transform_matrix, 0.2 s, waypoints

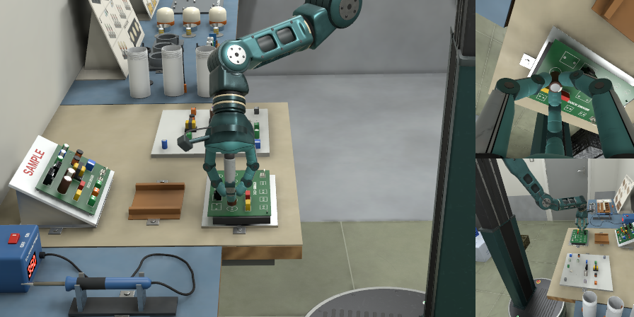R 354 360 52, 0 0 -100, 15 -99 0, 13, tips 0 -14 153, 13 7 153, -13 8 152. Base. Camera 115 1656 749, 15 -89 -43, -99 -16 -2
matrix: 0.989 0.145 0.000 0.354 0.145 -0.989 -0.003 0.360 0.000 0.003 -1.000 0.052; gripper: 0.013; thumb: 0.000 -0.014 0.153; index: 0.013 0.007 0.153; middle: -0.013 0.008 0.152
base: 0.000 0.000 0.000

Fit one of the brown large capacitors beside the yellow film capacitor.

matrix: 0.989 0.146 0.000 0.354 0.146 -0.989 -0.003 0.360 0.000 0.003 -1.000 0.047; gripper: 0.000; thumb: 0.000 -0.006 0.149; index: 0.003 0.000 0.147; middle: -0.003 0.003 0.147
